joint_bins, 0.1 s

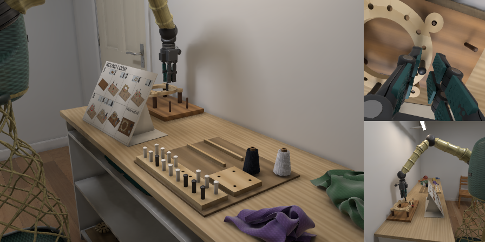R joints 119 1 22 84 -31 -41 36, 834 -39 164, 0 0 -100, -3 -100 0, 20. Torso joints 767. Base. Camera -97 -1460 521, 55 77 -33, 81 -58 -1

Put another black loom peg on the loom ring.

134 130 130 129 129 123 127 46 129 128 128 128
